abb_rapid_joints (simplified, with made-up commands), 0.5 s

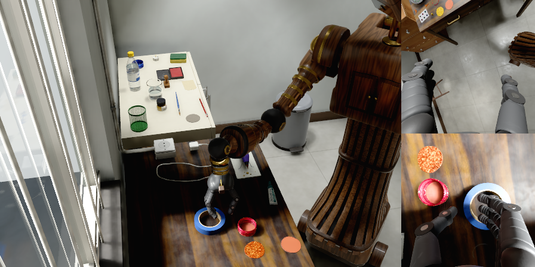R joints 49 11 58 -156 91 -134, 755 -291 810, 29 24 -93, 64 -77 0, 41, tips 0 -30 145, 23 26 147, 0 28 147, -23 26 147. L joints 35 91 126 -73 94 -122, 420 377 1141, 36 -18 -91, -90 -34 -28, 126, tips 0 76 145, 23 -74 147, 0 -74 147, -23 -74 147. Torso joints 653. Camera 1632 255 1953, -64 -46 -61, -57 82 -2
T_ROB_R: MoveAbsJ [48.7,11.3,57.8,-156.3,91.3,-133.8], v10, fine, tool0;
T_ROB_R: g_MoveTo 40.8;
T_ROB_R: Set_thumb [0.0,-30.3,145.0];
T_ROB_R: Set_index [23.0,26.4,147.0];
T_ROB_R: Set_middle [0.0,28.1,146.5];
T_ROB_R: Set_ring [-23.0,26.4,147.0];
T_ROB_L: MoveAbsJ [34.9,90.9,125.9,-72.8,93.9,-121.9], v10, fine, tool0;
T_ROB_L: g_MoveTo 126.1;
T_ROB_L: Set_thumb [0.0,75.8,144.9];
T_ROB_L: Set_index [23.0,-74.1,146.5];
T_ROB_L: Set_middle [0.0,-74.1,146.5];
T_ROB_L: Set_ring [-23.0,-74.1,146.5];
Set_torso [653.2];

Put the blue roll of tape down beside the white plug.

T_ROB_R: MoveAbsJ [47.6,11.1,54.6,-156.5,87.2,-135.0], v80, fine, tool0;
T_ROB_R: g_MoveTo 24.2;
T_ROB_R: Set_thumb [0.0,-21.4,145.0];
T_ROB_R: Set_index [23.0,15.4,147.0];
T_ROB_R: Set_middle [0.0,19.0,146.5];
T_ROB_R: Set_ring [-23.0,15.4,147.0];
T_ROB_L: MoveAbsJ [32.0,95.6,125.6,-70.7,89.1,-123.7], v40, fine, tool0;
